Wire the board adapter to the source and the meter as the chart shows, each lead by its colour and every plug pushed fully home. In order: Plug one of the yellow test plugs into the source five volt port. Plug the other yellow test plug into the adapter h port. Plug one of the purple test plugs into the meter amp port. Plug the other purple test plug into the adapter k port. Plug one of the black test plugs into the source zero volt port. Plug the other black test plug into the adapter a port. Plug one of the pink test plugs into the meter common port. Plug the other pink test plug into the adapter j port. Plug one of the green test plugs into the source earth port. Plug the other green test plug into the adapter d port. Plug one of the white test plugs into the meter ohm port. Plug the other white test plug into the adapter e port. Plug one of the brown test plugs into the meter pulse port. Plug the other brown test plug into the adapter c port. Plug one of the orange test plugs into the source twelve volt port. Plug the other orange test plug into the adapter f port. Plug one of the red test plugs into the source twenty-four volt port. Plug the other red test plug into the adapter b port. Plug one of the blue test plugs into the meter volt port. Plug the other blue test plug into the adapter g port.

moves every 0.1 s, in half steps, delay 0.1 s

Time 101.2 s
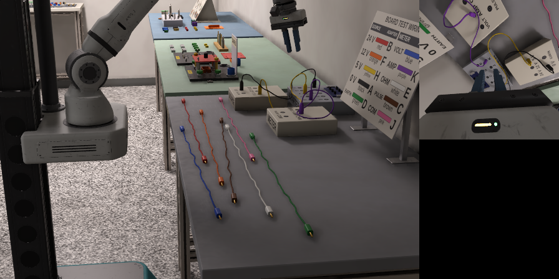C519 R564591756521598500411519543020e466518726

R451526397474488511500
R451524397472488511500
R451526399472488511500
R451526397474488509500
R451524399474488509500
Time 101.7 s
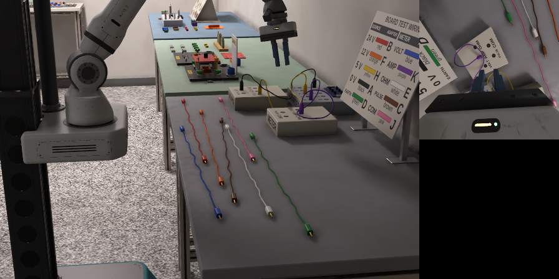C519 R552597728513597478406519528020e459511719

R451524399472488511500
R451526399472488511500
R453526399474488511500
R453526399474488511500
R453532401474488511500
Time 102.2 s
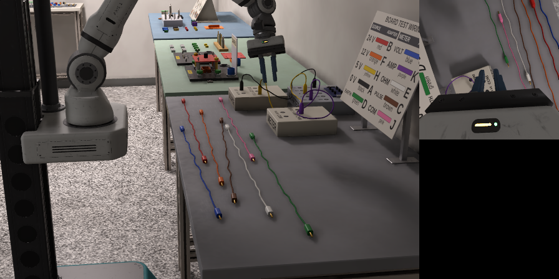C519 R539604701509590457402516513020e454507713

R455536403474488509500
R457538403474488509500
R459542405472488511500
R461552411472488511500
R464560417474488509500
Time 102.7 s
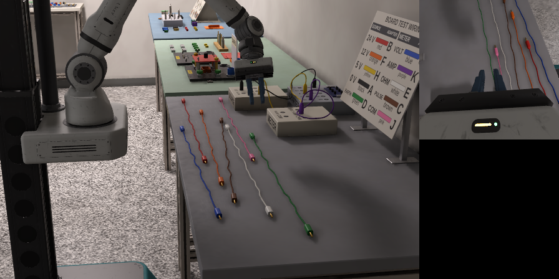C519 R528614675508578438400508499020e453506707

R470570427474488509500
R478576441476490509500
R491572462482492507500
R495558480490496504500
R498532492
